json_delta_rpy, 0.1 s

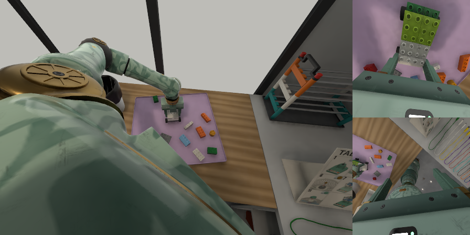R 391 -130 521, 0 0 -100, 0 -100 0, 110. L 367 382 75, 0 0 -100, 79 -61 0, 63. Base. Head 47 56. Camera 88 52 685, 38 41 -83, 73 -68 0

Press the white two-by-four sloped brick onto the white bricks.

{"left": {"position": {"x": -0.3, "y": 0.1, "z": -2.3}, "grip": 0.47}}
